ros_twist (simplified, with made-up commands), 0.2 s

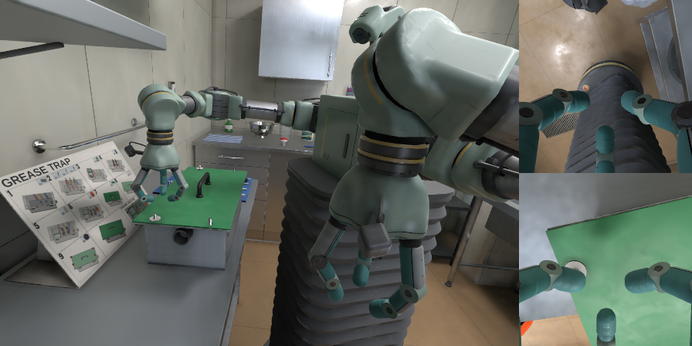R 555 -40 195, 3 0 -100, -85 -52 -2, 38, tips 0 -27 132, 23 14 133, -22 14 133. L 287 410 275, 0 0 -100, 99 -17 0, 34, tips 0 25 147, 21 -13 146, -22 -13 147. Base. Camera 469 618 492, -24 -92 -32, -97 23 7

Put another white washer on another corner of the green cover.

right_twist: {linear: {x: -0.063, y: -0.219, z: 0.058}, angular: {x: 0.00, y: 0.01, z: 0.29}}
right_gripper: {position: 0.038}
right_thumb: {thumb_x: 0.000, thumb_y: 0.000, thumb_z: 0.000}
right_index: {index_x: 0.000, index_y: 0.000, index_z: 0.000}
right_middle: {middle_x: 0.000, middle_y: 0.000, middle_z: 0.000}
left_twist: {linear: {x: 0.000, y: -0.002, z: 0.001}, angular: {x: 0.00, y: 0.00, z: 0.00}}
left_gripper: {position: 0.034}
left_thumb: {thumb_x: 0.000, thumb_y: 0.000, thumb_z: 0.000}
left_index: {index_x: 0.000, index_y: 0.000, index_z: 0.000}
left_middle: {middle_x: 0.000, middle_y: 0.000, middle_z: 0.000}
cmd_vel: {linear: {x: 0.000, y: 0.000}, angular: {z: 0.00}}
